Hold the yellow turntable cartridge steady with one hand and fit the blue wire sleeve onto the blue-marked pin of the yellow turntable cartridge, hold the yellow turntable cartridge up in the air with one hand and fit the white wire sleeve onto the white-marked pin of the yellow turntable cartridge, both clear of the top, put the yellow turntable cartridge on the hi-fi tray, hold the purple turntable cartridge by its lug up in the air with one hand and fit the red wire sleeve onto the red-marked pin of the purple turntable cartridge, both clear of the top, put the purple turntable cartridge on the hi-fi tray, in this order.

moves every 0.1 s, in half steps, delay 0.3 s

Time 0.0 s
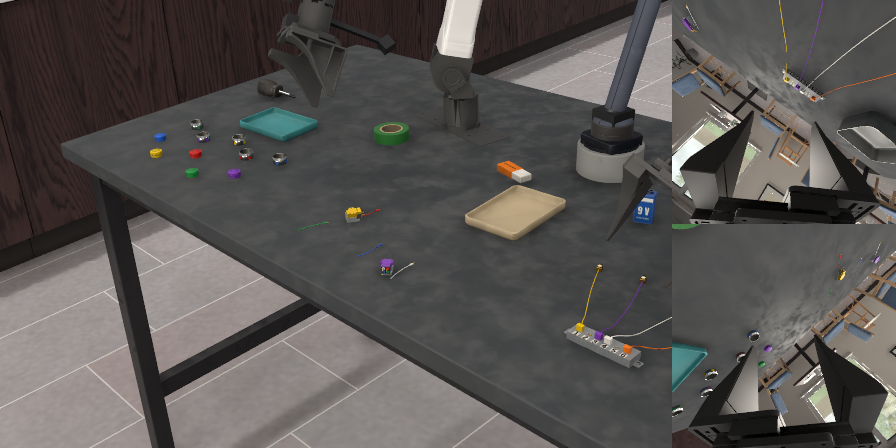C529 R484623591468572438540451423075 L571628450432572486564548440075

hold
R498500496503502495500 L496498500502500497500
R496498491506502487460 L487496502506498494460
R493498477511504478460 L471492506510498487460
R487496460517504468478 L452486511515500483464
R486496442524506461500 L432482515517500480500
R489500433530508457500 L422486521517498475500
R495506427536512456500 L417494529518496471500
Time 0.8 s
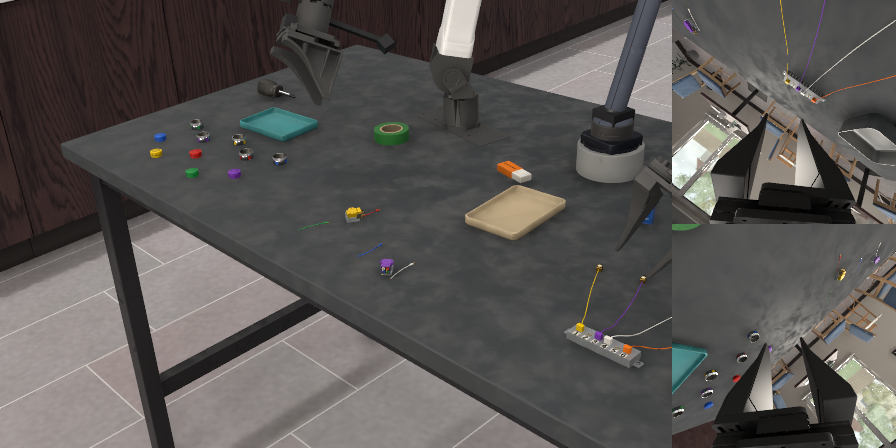C529 R484623590470573438539450422035 L569628450433573488563548440035

R501514421542514458500 L414502539517494468500
R507522415547518461500 L410508549512492468500
R512528409551518465500 L408514557509492466500
R517532405554520472500 L406518567506492466500
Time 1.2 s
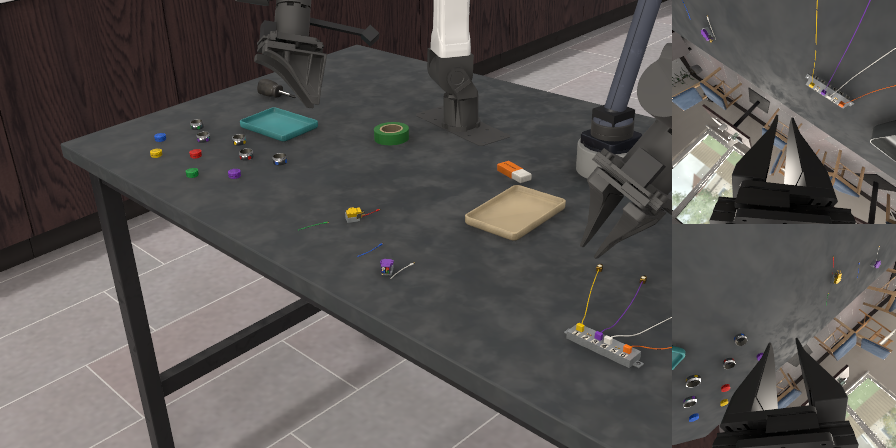C529 R480622578482582445534453419030 L558625454438579497563547439016

R523534404557520478500 L405520576503490467500
R528534403557520487500 L408524587498490468500
R535536407557520495500 L414528593495490469500
R543538414553520501500 L423532596493490473500
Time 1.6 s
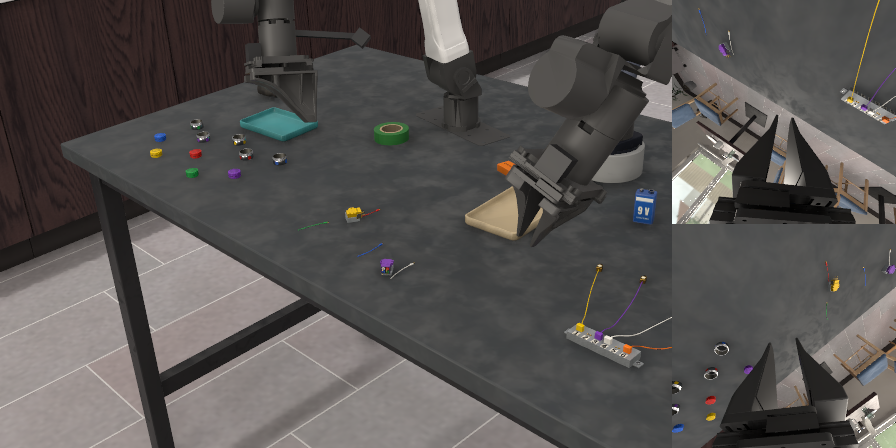C529 R481625562494592461526464410030 L542626463448586503566542438016

R547540418551520508500 L432538597490488473500
R545540429545518511500 L445540591488488477500
R539538439541516513500 L458538582489490479500
R529532456532514512500 L471532564490490482500
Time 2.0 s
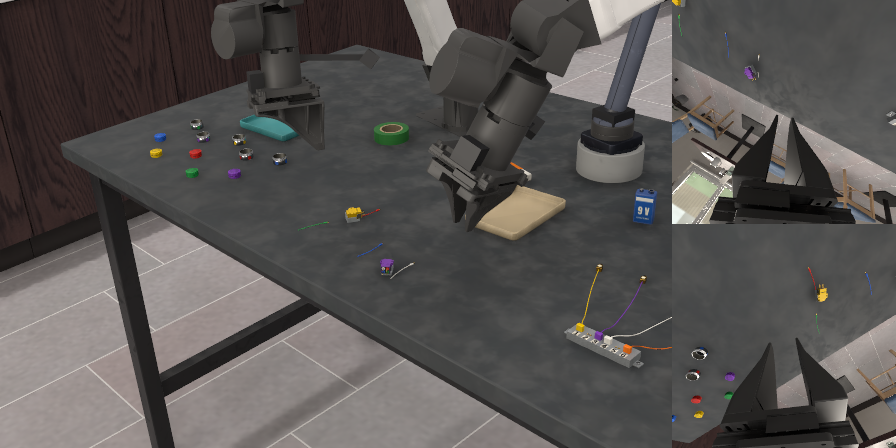C529 R485629545496598482523483404030 L527629478458591504569535436016

R519524476526512511500 L484526542
R510516492 L491518523
hold
R497506505 L500508500494492494500
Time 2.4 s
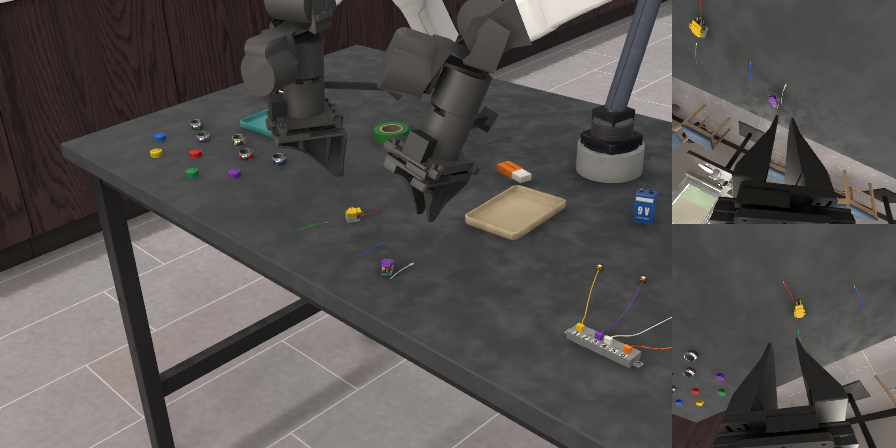C529 R492634532491600498520499402030 L519633492465594502571528435016

R496502502503504502500 L498502496497496498500
R496502500 L497500498497498501500
R497502501 L498498499
hold
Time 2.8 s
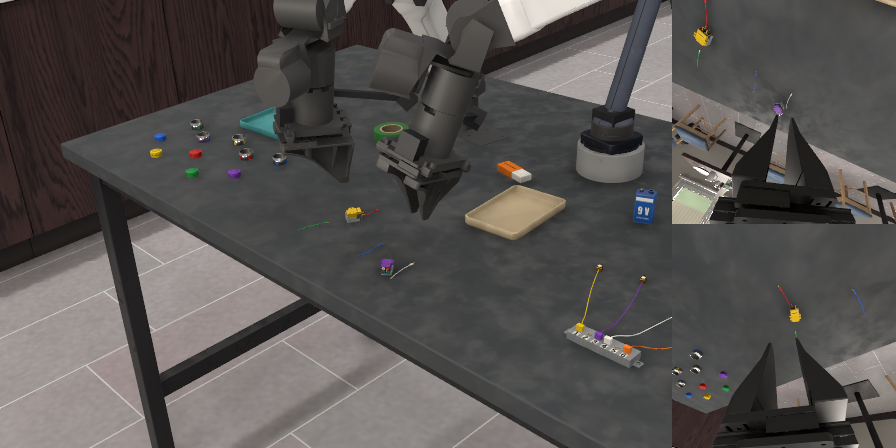C529 R494635531488599503517505402030 L518634496467594500573525437016

hold
R507526492500502496500
R514548485500504493500
R519562481
R520572482499504490500
R521574480
R521572477498502492500
R522568478495504492500
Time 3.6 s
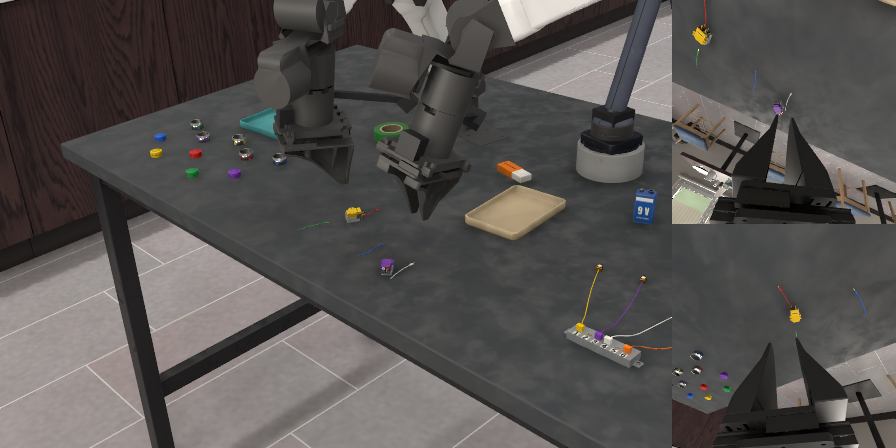C529 R494637530489599503516505401030 L518634496467594500573525437016

R522564478
R523560481
R519554481497502493500
hold
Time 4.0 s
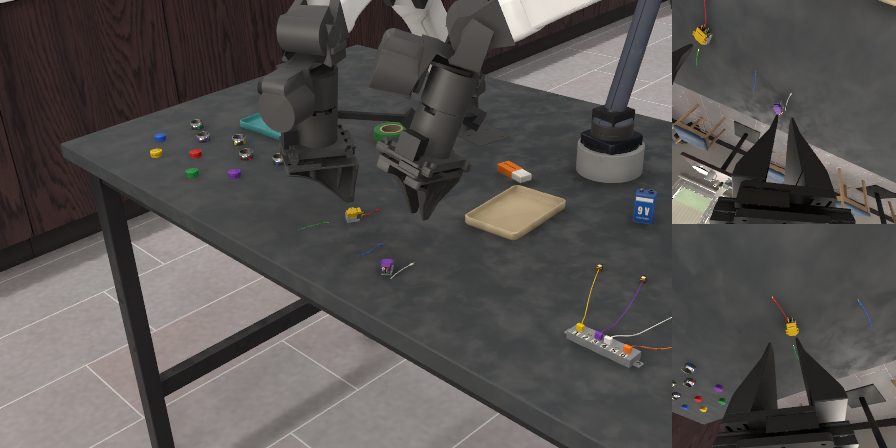C529 R496643529491600503515504401030 L518634496467594499573525437016

hold
R506520494499502497500
R501508498500500500500
R500504500500500500500
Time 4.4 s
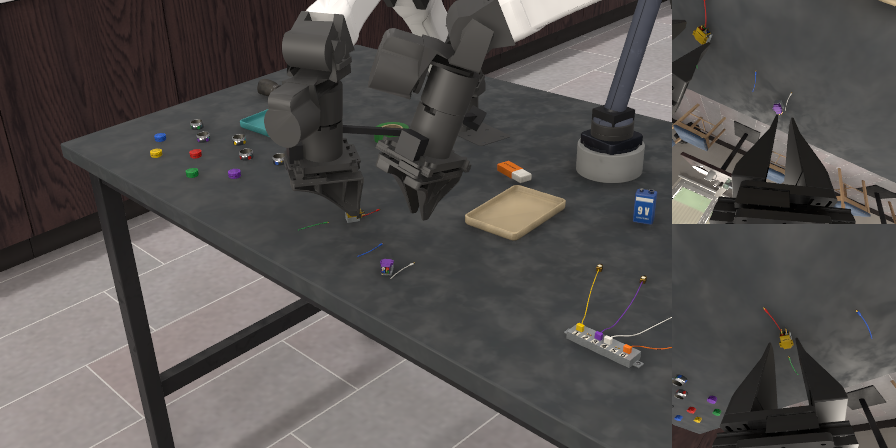C529 R497648527492600501514502401030 L518634496467594499573525437016

hold
hold
R503506499500500500483
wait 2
R503506499500500500495
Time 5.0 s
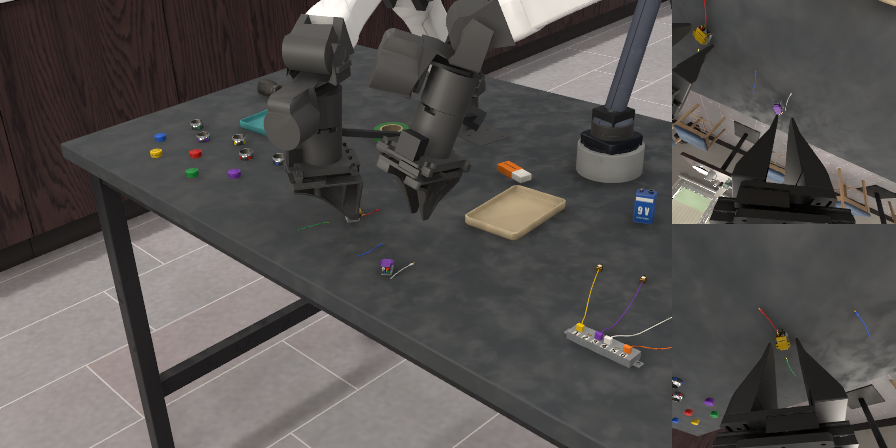C529 R497648527492600501514502401030 L518634496467594499573525437016

hold
hold
R498476499496502502500 L498498499
R496446500493504503500 L498498499500500500500
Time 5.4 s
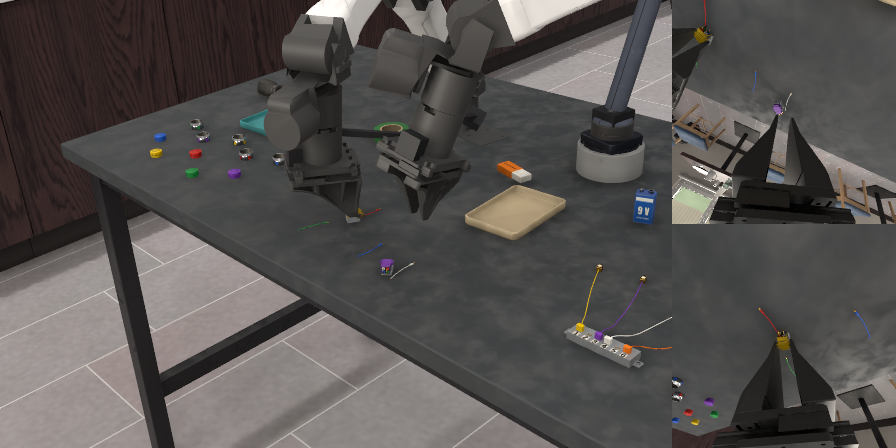C529 R497648527492600501514502401016 L518634496467594499573525437016

R495426501492506505500 L496502502498498496500
R492410505489506507500 L494510506495498492500
R494410510482508515500 L484518516494498487500
R494422522473512521500 L473528530492500479500
R499438532466514529500 L465538539490500473500
R502458539463516531500 L466542545488500469500
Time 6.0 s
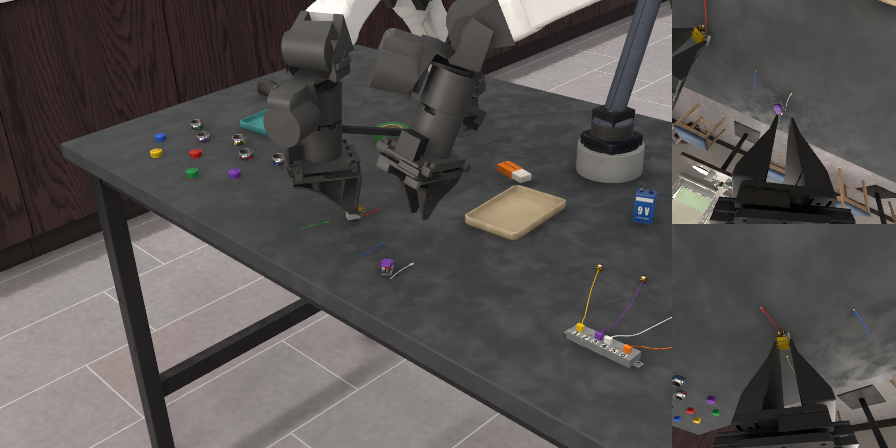C529 R497646528492600501513502401016 L518634496467594499573525437016

R499468525455516536500 L474542543487498467500
R495468509449516539500 L483540539486498468500
R488462497443516540500 L491538534485496470500
R485458491442516542500 L498536531484494472500
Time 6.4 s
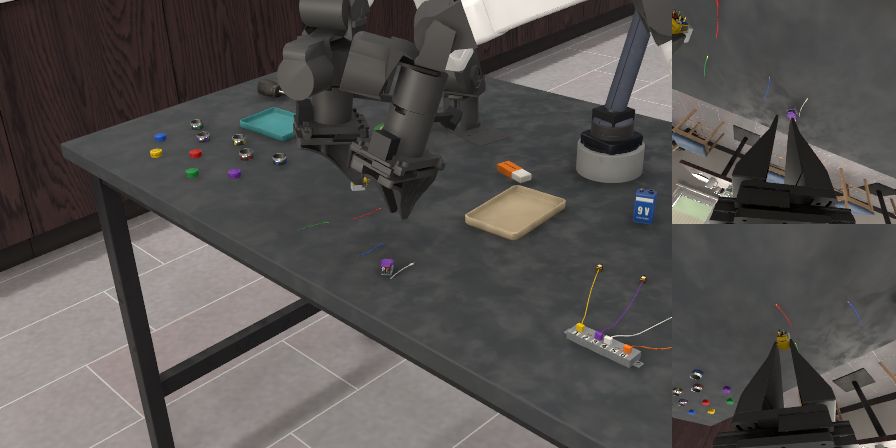C529 R500636535483598490510492401016 L509637502473596498573519434016

R480458486445514537500 L500534528484494476500
R479462485452514534500 L503530523485494479500
R479468485460512527500 L510528515
R480474486469510521500 L512524507
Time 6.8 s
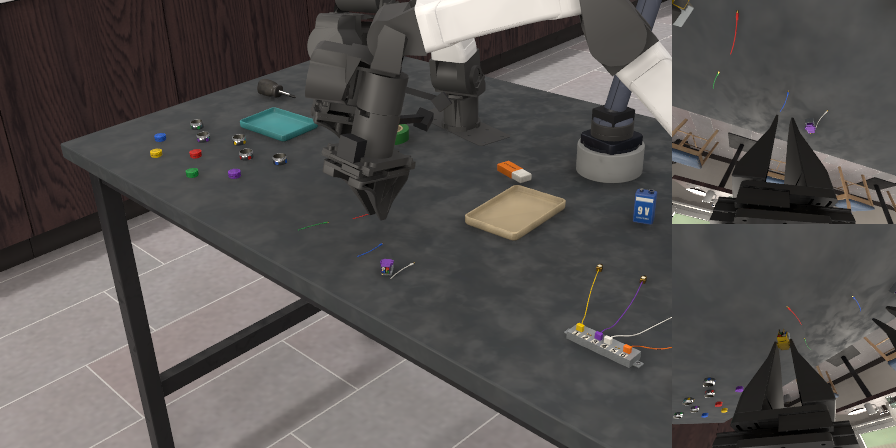C529 R503634539468591472507473404016 L504640508481598494574510434016

R482478487
hold
R487484490489504507500 L508512498496498495500
R491490495495502504500 L505506499498498499500
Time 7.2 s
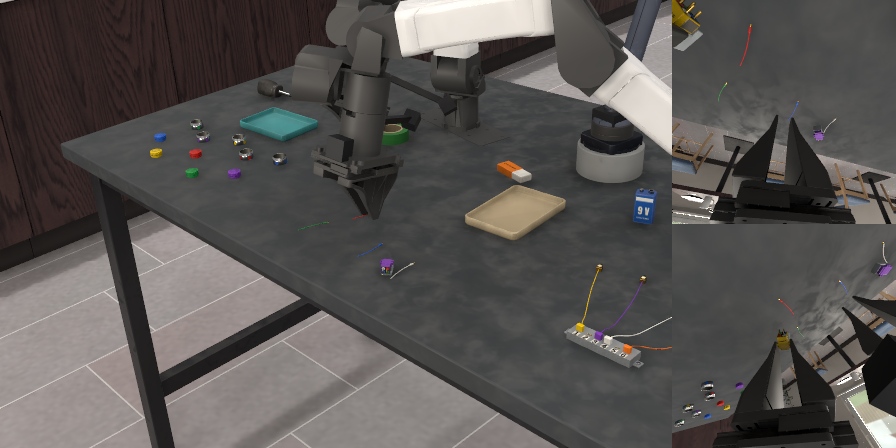C529 R502632539459582461507460409016 L503642512485599491575505434016

L503504499
hold
hold
hold
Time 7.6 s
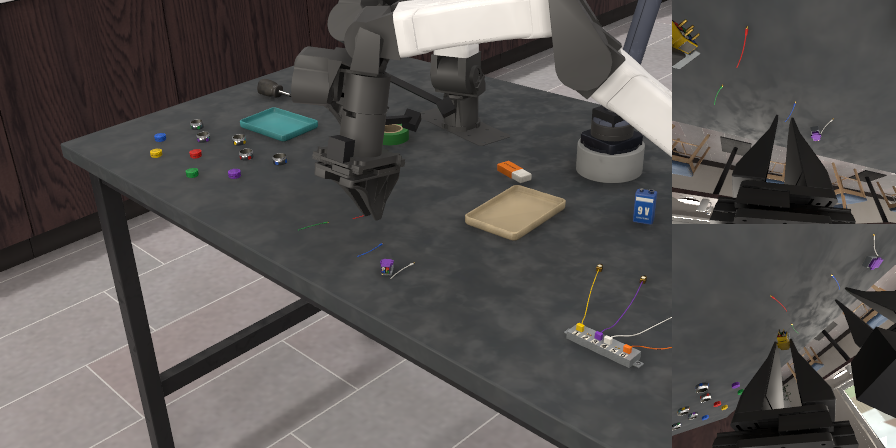C529 R501631538457580458508457410016 L503642511487599490575504434016

L503528495500502496500
L503554490504502493500
L506568487503504490500
L505574484505504491500
L499566483504504493500
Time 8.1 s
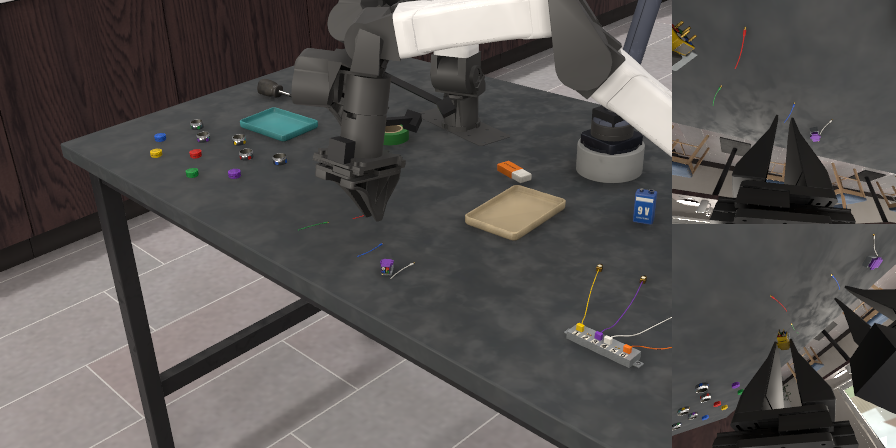C529 R501631538457580458508457410016 L504643511488599490576503435016

L496560484
L497550489505504496500
L498540496
L497522501504502498500
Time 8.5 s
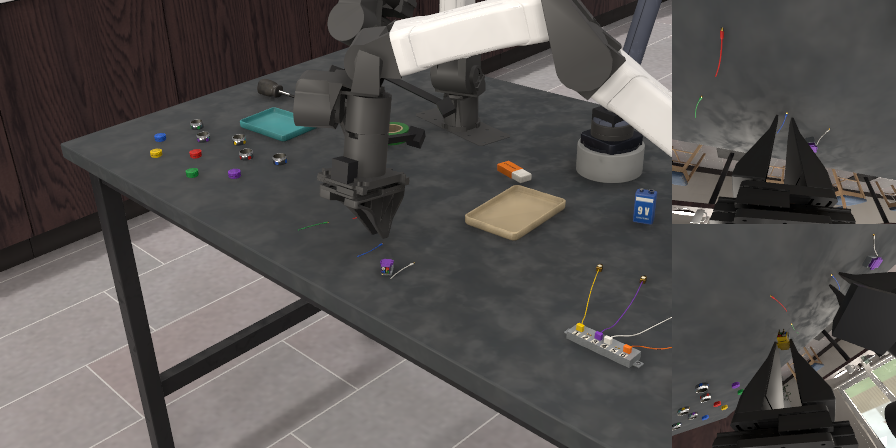C529 R501631538457580458508457410016 L505649509491599490575500434016

L496506502502500501500
L496502502
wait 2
L494500494496500502500
L494498487492500502500
L495498490493500503500
L497500493495500501500
L503520495496500495500
L509540496496500491500
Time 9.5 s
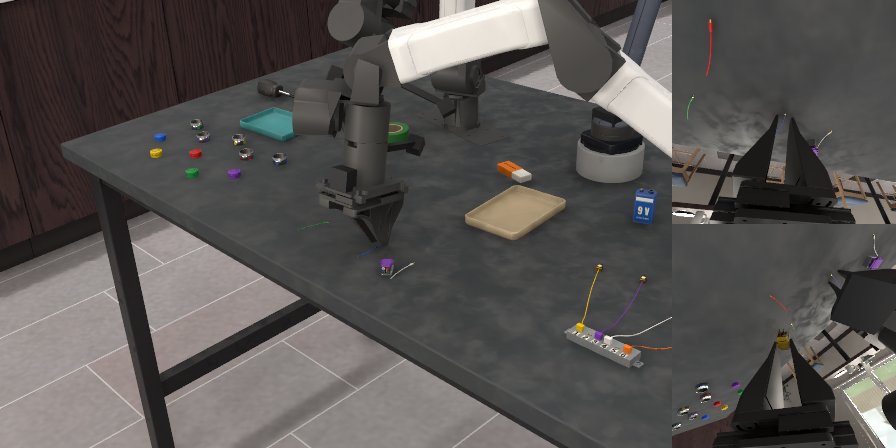C529 R501631538457580458508457410016 L505651508491599490575500434016

L510546495
hold
L506534494
L504524493496500495500
L503522495
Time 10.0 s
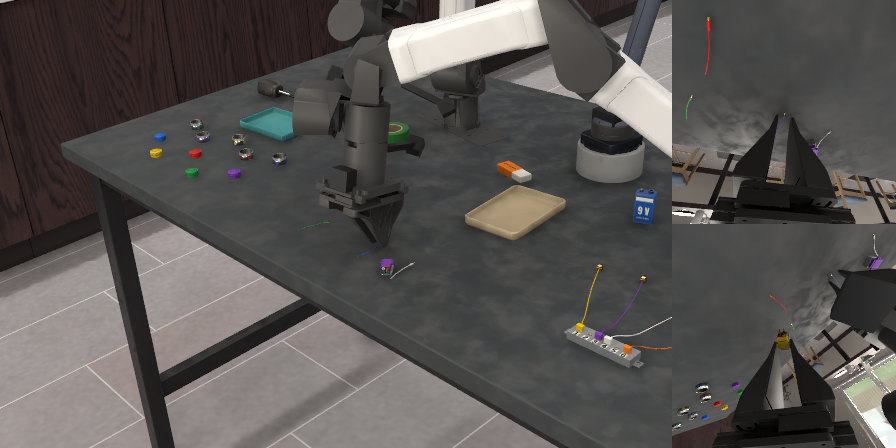C529 R501631538457580458508457410016 L505651508491599490575500434016

L503522495498500496500
hold
hold
L503522495498500496484
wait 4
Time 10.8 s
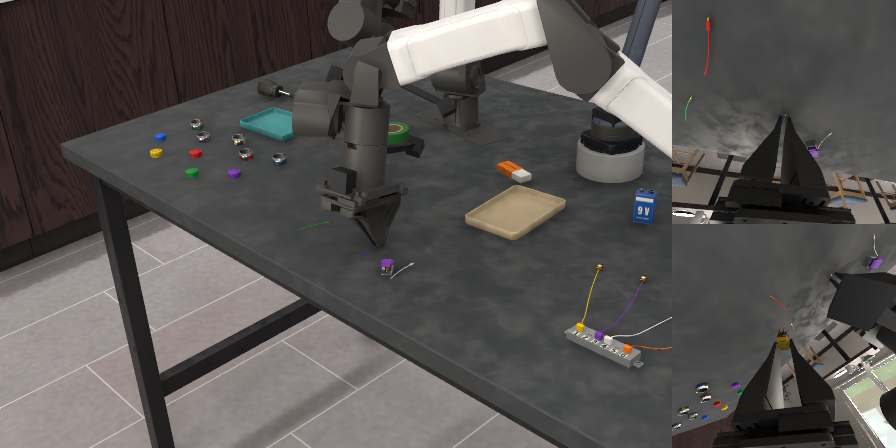C529 R501631538457580458508457410016 L505651508491599490575500434001

hold
R496494500 L507508497501498494500
R497496501499500502500 L507494500504498493500
R497494501499498506500 L509476501505496491500
R497490501498498511500 L509458501507492492500
R496490502499496518500 L519436500516486493500
R493490503499496525500 L534430497524480491500
R496490500497496533500 L547434496533474485500
